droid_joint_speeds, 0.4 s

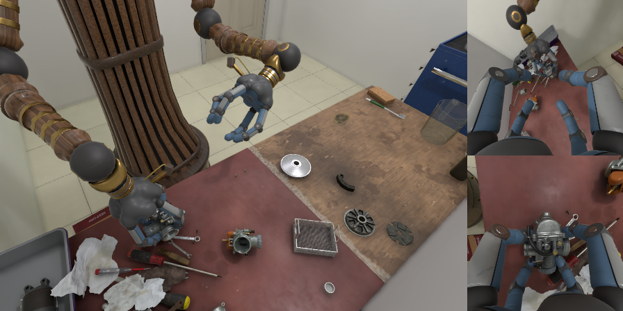R joints 68 35 -78 80 46 -75 59, 695 -383 38, 21 23 -95, 60 -80 -6, 59, tips 0 -41 177, 51 3 177, 0 37 177, -28 0 173. L joints -16 20 9 81 61 -88 13, 681 -118 225, 0 -91 -42, -100 0 1, 82, tips 0 51 179, 51 0 179, 0 -51 179, -50 0 179. Torso joints 486. Camera 1069 -501 711, -45 50 -74, 72 70 3

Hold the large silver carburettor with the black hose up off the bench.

[0.00, 0.00, 0.00, 0.02, 0.00, -0.02, 0.01, 0.77, 0.000, 0.000, 0.000, 0.000, -0.002, -0.001, 0.000, 0.000, 0.000, 0.000, 0.000, 0.000, 0.00, 0.00, 0.00, 0.00, 0.00, 0.01, 0.00, 0.58, 0.000, 0.000, 0.000, 0.000, 0.000, 0.000, 0.000, 0.000, 0.000, 0.000, 0.000, 0.000, 0.000]
